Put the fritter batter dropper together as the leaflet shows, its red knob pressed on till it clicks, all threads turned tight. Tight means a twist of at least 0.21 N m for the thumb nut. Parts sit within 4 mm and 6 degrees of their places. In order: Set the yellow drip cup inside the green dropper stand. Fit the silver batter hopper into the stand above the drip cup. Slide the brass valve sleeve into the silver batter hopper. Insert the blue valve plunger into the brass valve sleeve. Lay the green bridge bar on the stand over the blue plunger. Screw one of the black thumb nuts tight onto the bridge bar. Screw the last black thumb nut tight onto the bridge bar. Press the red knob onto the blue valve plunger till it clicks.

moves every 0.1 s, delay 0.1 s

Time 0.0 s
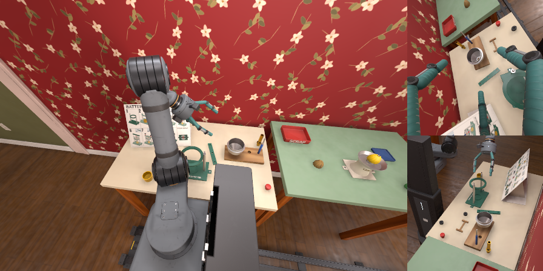C548 R507629386571570506513496401128e466540337

hold
B496500500
B487500500
B475500500
B462500500
B451500500
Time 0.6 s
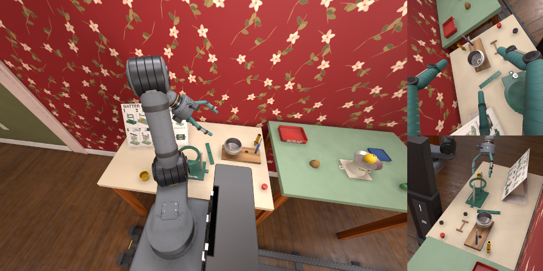C548 R507629386571570506513496401128e465540338

B443500500
B439500500
B437500500
B437501499
B440501499
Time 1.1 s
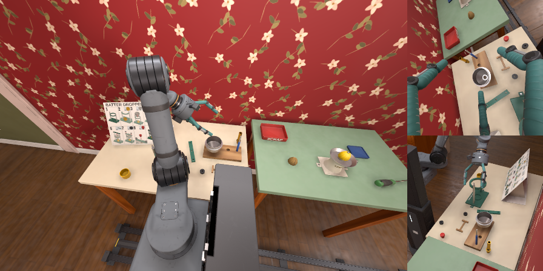C548 R507629386571570506513496401128e463540338

B446500500
B454499500
B465500500
B477501500
B490500500
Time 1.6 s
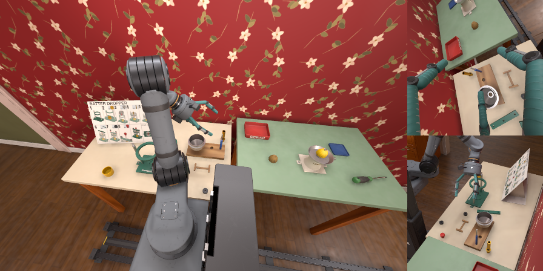C548 R506629386570571506513496401128e464540337

hold
hold
hold
hold
hold
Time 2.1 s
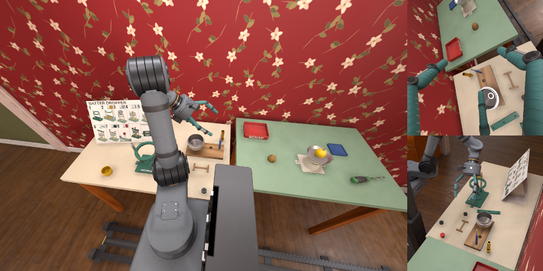C548 R507629386571570506513496401128e466540337

hold
hold
hold
R491501498500499500460
R481502495501498499460
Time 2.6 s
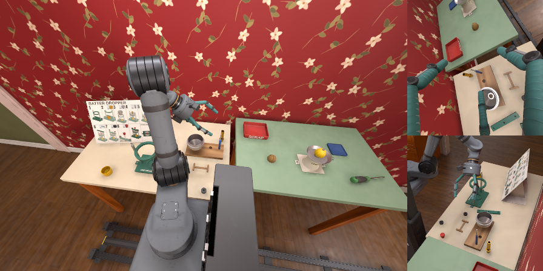C548 R506629386571570506513496401128e466540337

R467503492502495498460
R456504490502492498500
R451505489503490497500
R449506489504489497500
R448507489505487497500
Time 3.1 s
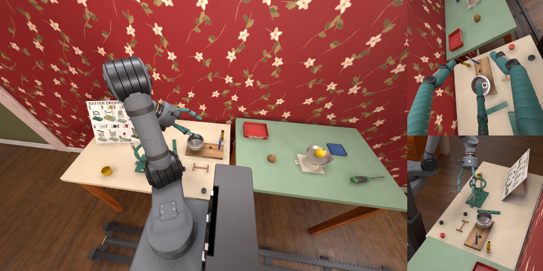C548 R486631382572567519526500403090e455540333

R448507490505487497500
R449508490505486498500
R449509490505486499500
R449510491506486499500
R448511490506485499500
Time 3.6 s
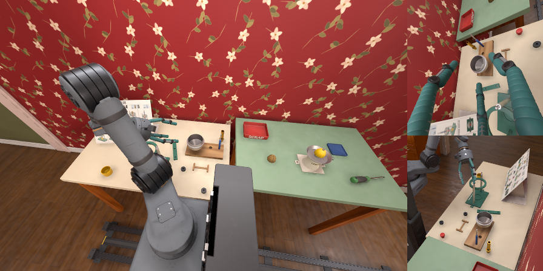C548 R458635376567560544550508414087e436541325

R448511490506484499500
R449512490506484500500e464513483
R449514491507484501500e468517482
R450516491507484502500e468519479
R451517490506484502500e467520477
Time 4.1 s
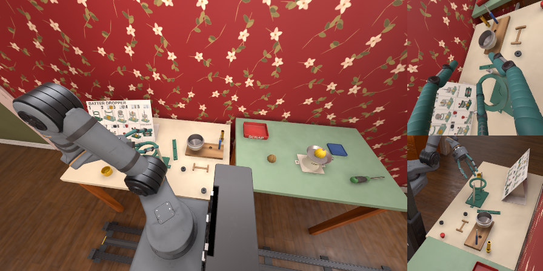C548 R430642371550551570573518434087e414548316

R450518489506483502500e468522475
R451520489507483503500
R453522490506483504500
R453524490506483504500
R454526489506483504500
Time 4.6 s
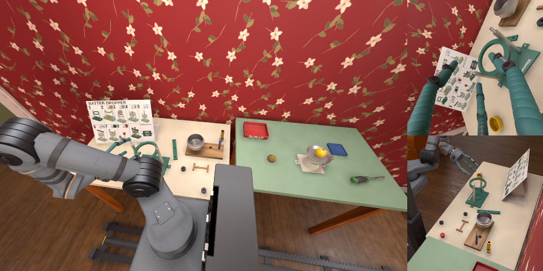C548 R403653365523542588588529463087e397561303

R455528488505483505500
R456530489504484505500
R457531490504484505500
R458533490504484506500
R459534489503485506500
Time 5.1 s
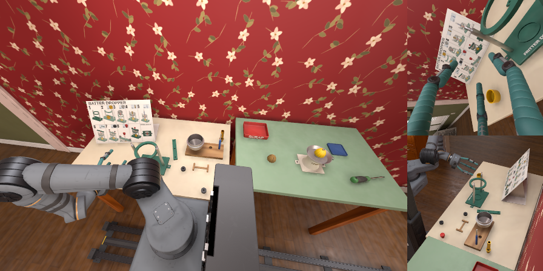C548 R379669359493533594592539493087e385583291

R460534490503486505500
R462534491502486505500
R466533492502487505500
R474526494501490504500
R482517496500494502500
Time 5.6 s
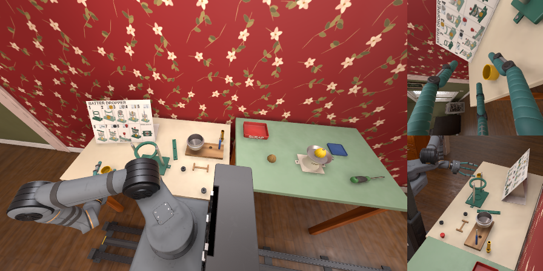C548 R359687354467526591586547517087e380607286

R491508499500497501500
hold
R500500501
hold
R500501501
R498504505
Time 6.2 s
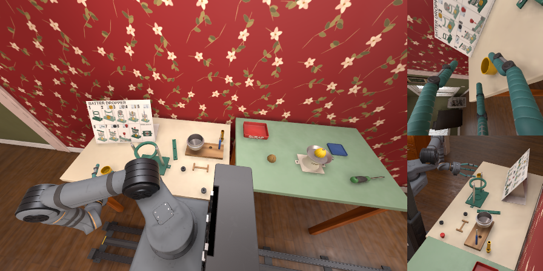C548 R356690353463525590585548521087e380613286

R495508509
R494512513
R493513515499499500500
R494512515
R494510514
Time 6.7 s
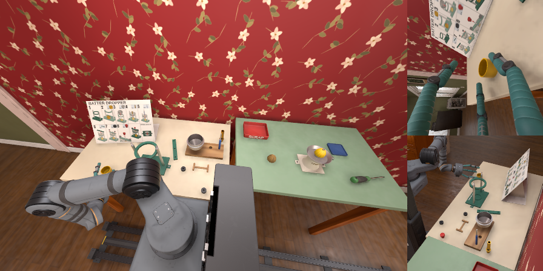C548 R353695358463526589585548521087e380617292

R495509512
R495508510
R498505506
hold
hold
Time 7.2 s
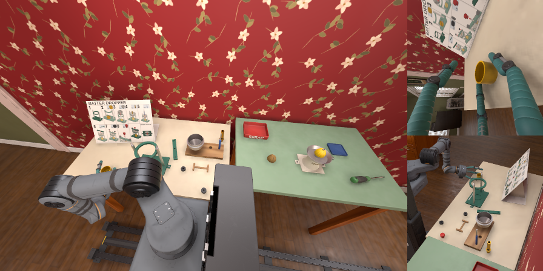C548 R351700364463526589585548521087e381621299

R500500500500500500475
R500500500
hold
hold
hold
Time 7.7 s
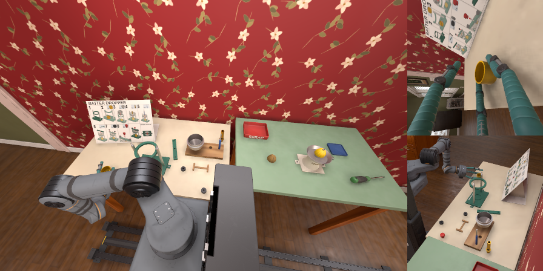C548 R351700364463526589585549521068e381621299

hold
hold
hold
R500493500
R502486500500502500500
R510483500500506500500
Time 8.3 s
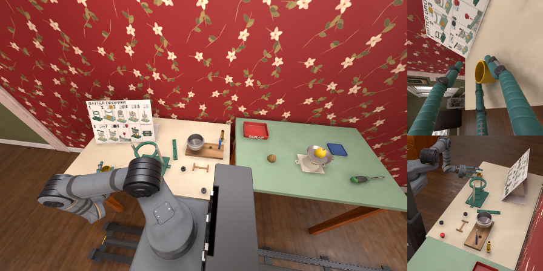C548 R351698364463526589585549521065e381620299

R519484500500510500500
R531486499500515500500
R543487496501518500500
R550489491501518500500
R554492488500518499500e502494483
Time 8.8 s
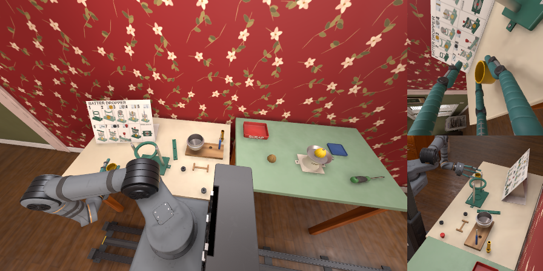C548 R367690363485526595587549501065e379612294

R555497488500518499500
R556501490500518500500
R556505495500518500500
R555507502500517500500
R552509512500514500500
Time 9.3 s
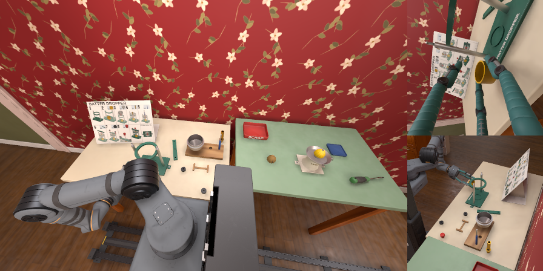C548 R396690359515525596583549474065e380612287

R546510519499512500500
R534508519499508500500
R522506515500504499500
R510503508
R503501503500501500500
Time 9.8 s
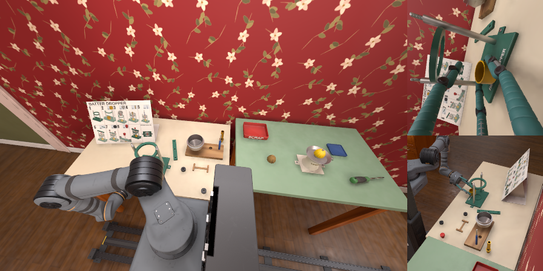C548 R415694367529525592579548462064e381617297

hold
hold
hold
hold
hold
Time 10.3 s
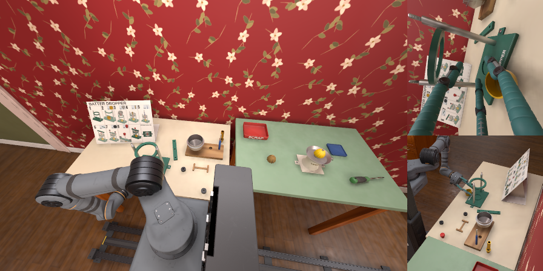C548 R415694367530526592579548461062e382617298

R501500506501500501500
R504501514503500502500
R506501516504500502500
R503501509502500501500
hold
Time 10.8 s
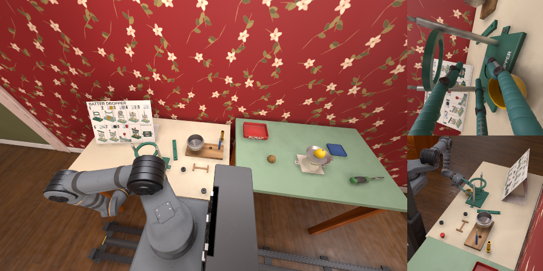C548 R416695372529523593577552463062e383620302

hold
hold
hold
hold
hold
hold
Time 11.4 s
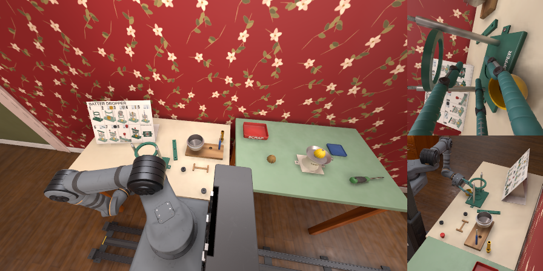C548 R416695372529523593577552463062e383620303

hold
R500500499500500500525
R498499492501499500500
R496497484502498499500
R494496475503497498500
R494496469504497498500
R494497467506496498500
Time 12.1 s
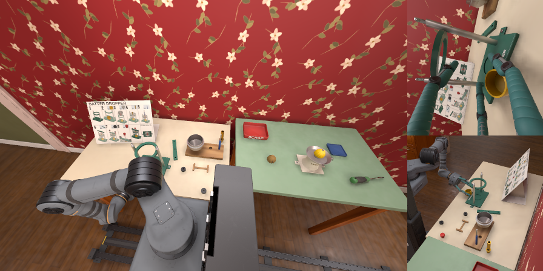C548 R415694366527520594579551467084e382621294

R494498467507495498500
R494500468507494497500
R494502470508494497500
R495502475507495497500
R496502481505496498500
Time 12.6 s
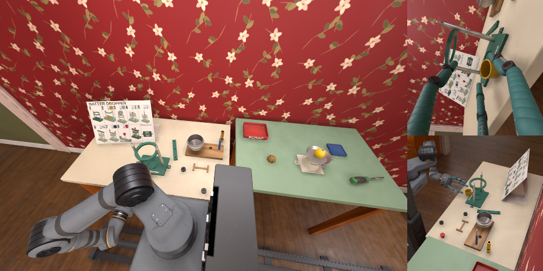C548 R411693347516504599585551484087e384632269

R498501490
hold
R500500500
hold
R500500501
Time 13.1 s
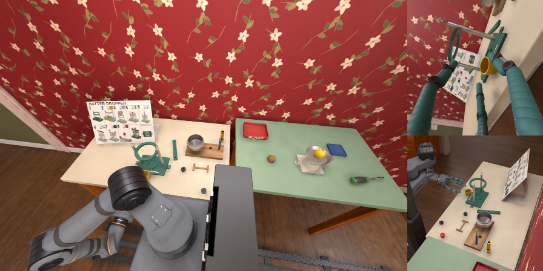C548 R410694343513501599585550488087e386636261

R501503505501500499500
R501506511
R501508515
R502508517
R503506516
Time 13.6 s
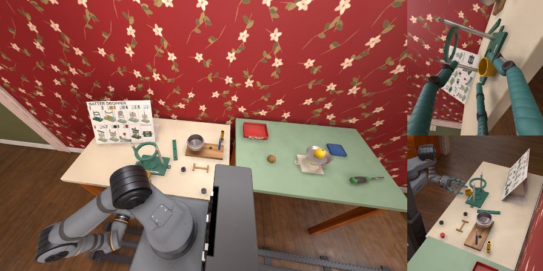C548 R411696348514500599586550488087e386639266

R503504515
R502503513
R501503511
R501502507
hold
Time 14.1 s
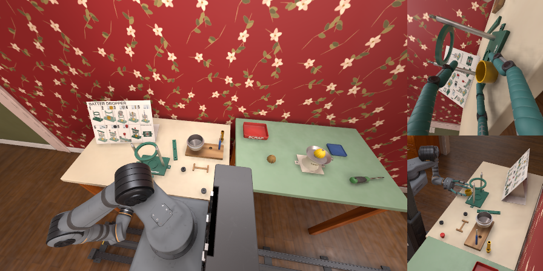C548 R412698355514500599586550488087e386641275

hold
R500500499500500500473
hold
hold
hold
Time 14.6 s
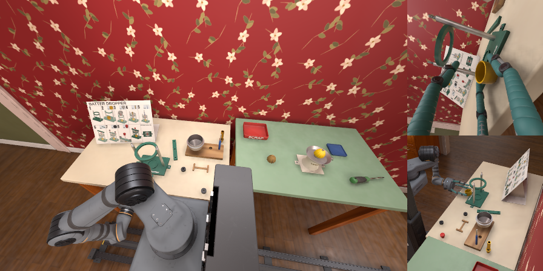C548 R412698355514500599586550488074e386641276

hold
hold
hold
hold
R500496502498500501500
R500493504495500501500
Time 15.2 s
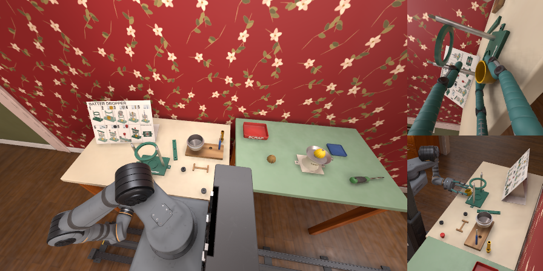C548 R412698355514500599586550488064e386641276

R501491504493500501500
R502490505493500501500
R504491508493500501500
R505494512493500501500
R505497516493500501500
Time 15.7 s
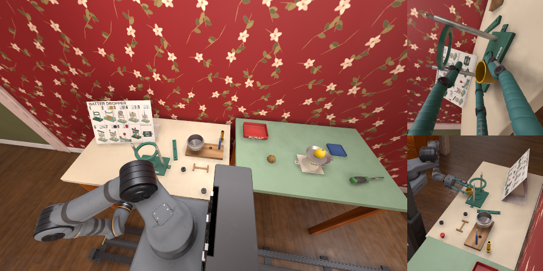C548 R413694358513513598585550482064e384629279

R506499518492500501500
R506499516492500501500
R505500513494500501500
R503500507497500501500
hold
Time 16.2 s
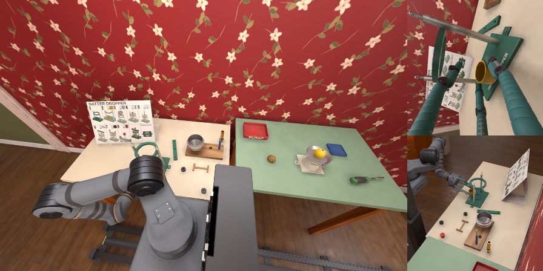C548 R416693366513527595584548475064e384619291

R499500500
hold
R500500502
R501500507
R502501514
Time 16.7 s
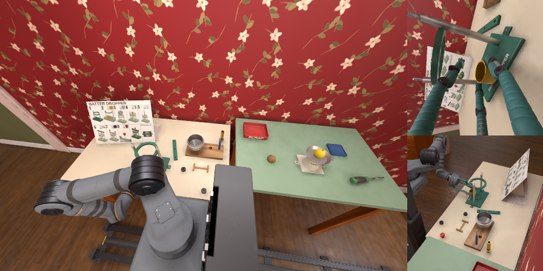C548 R416693367513528595584548475064e384618293

R503502522500500499500
R504503525
R503504519501499500500
R501505511501499500500
R500505504
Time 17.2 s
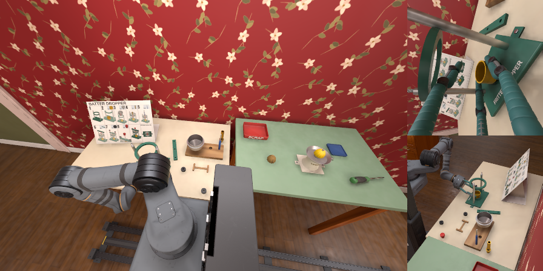C548 R418695377513528595584548474064e386619306

R500506501
R500504500
hold
hold
hold
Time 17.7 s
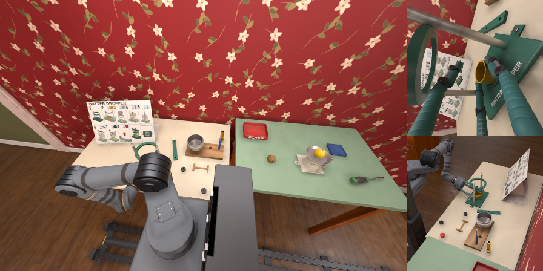C548 R418697378513527595584547475064e387621308

R500500501500500500514
hold
hold
hold
R500500499
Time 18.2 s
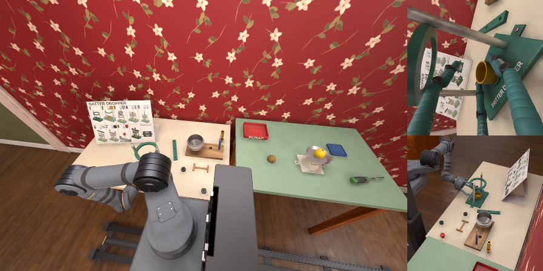C548 R418697379513528595584547475078e387621308

hold
hold
hold
R499499491
R497499481
R495498473
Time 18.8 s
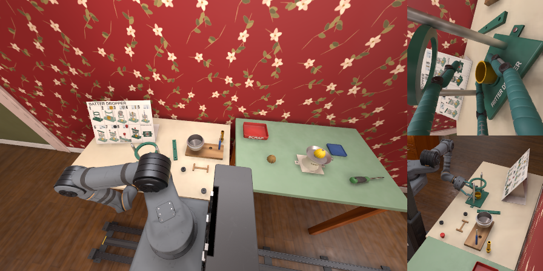C548 R418697377513528595584547475079e387621306

R495498470
R495497465
R494495459
R492491453
R490485451499502499540
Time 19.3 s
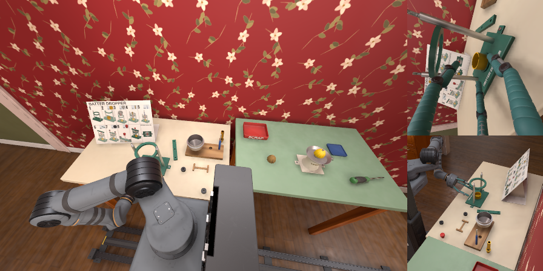C548 R415695360512527596584548476079e383621281

R490477458498502498540
R490470469496503497540
R494462487493505494540e498439509
R498456504490506492540e498427534
R503455520488507491540
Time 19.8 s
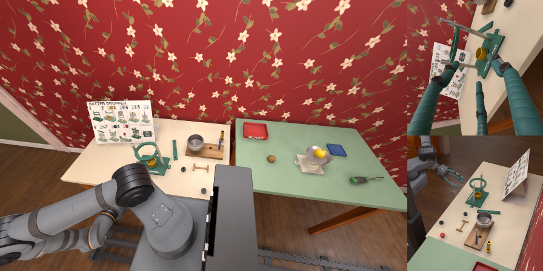C548 R410681341517532593586542470079e383600265

R508457529487506491540
R513460536488505492539e532435568
R517463539488504493500e548445566
R521466541489504494500e557454561
R523469541489504495500e559462554
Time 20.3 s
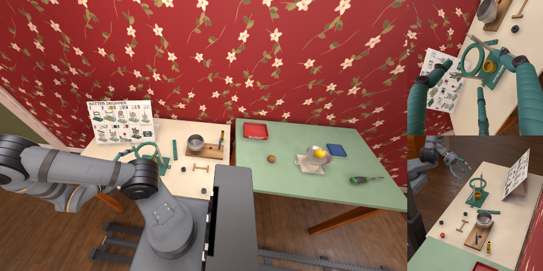C548 R414659355532551580586519453114e395563297

R526472541489503495500e556468546
R529476542489502496500
R533480541489502497500
R537484539488502498500
R540489537488502498500
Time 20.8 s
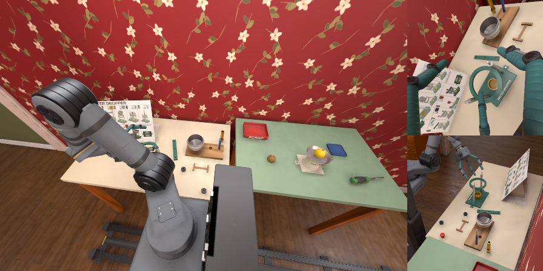C548 R429646377541565564584500446127e425546321

R542494535488502499500
R543502531488501500500
R545509527488500501500
R545516523489500501500
R544523519489500502500
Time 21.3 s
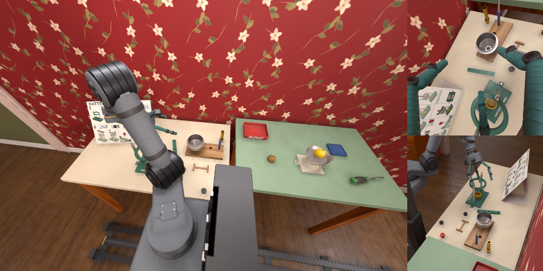C548 R451645394543578544583485446127e447543334

R541530515490500503500
R538535512491500503500
R532539508492500503500
R526540506493499504500
R518533504495499503500
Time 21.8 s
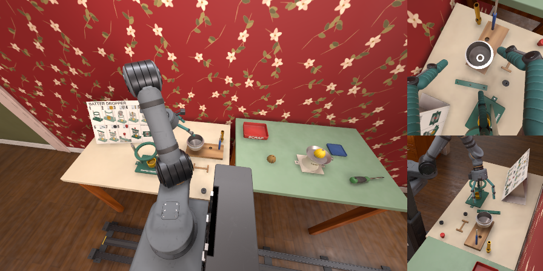C548 R473662402540587528583478449127e458549351

R511523502497500502500
R504512500
hold
hold
hold
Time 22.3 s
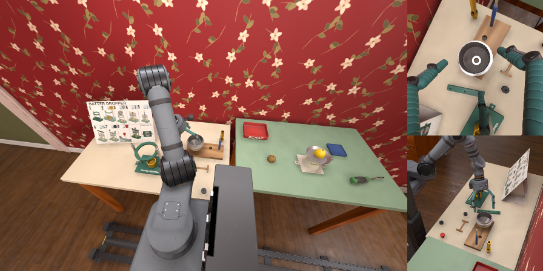C548 R478673403537590523584478450127e461555359

R501507501
R502515501
R503521501500499500500
R503524501
R502523501
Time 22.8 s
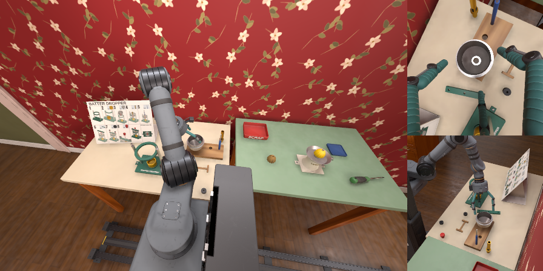C548 R479679403537590524584478451127e461559362

R502520502
R502516502
R502513501
R501508500
hold
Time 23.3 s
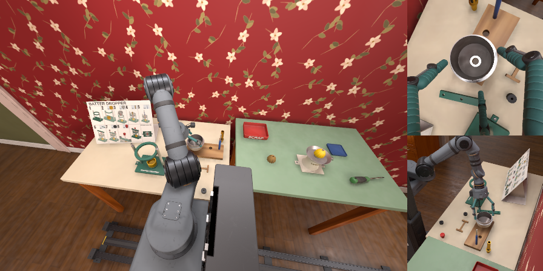C548 R480689404537590524584478451127e460567368

hold
R500500500500500500482
hold
hold
hold
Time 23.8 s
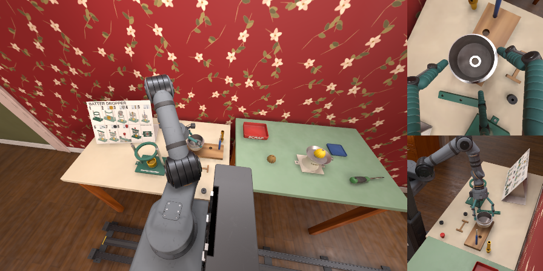C548 R480690404537590524585478451124e460568368

hold
hold
R500500500500500500492
hold
hold
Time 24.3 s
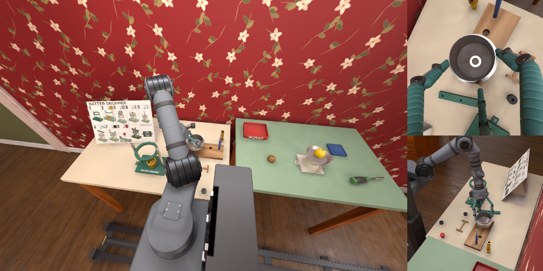C548 R480690404537590524585478451116e460567368

hold
R500493500
R500485500
R499477499
R497473497
R489464495500499499500
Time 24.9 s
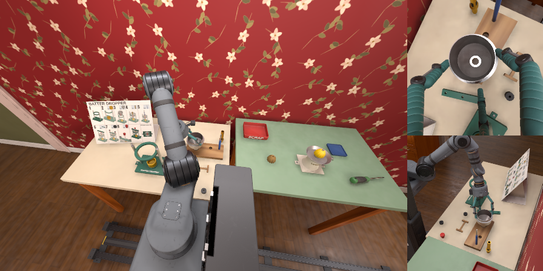C548 R480683404536590524585479451116e461563365

R482457491500498499500
R476454488501497499500
R473455486501496499500
R471458484500495499500e496478463
R469460483499495500500e497481464
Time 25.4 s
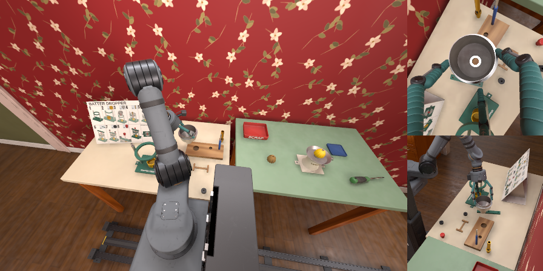C548 R469660398535590526587479456116e458547349

R467462481500495500500e496484465
R465463480500495500500e495487467
R462465479500495499500e493490470
R461468478500495500500
R460472477500494500500
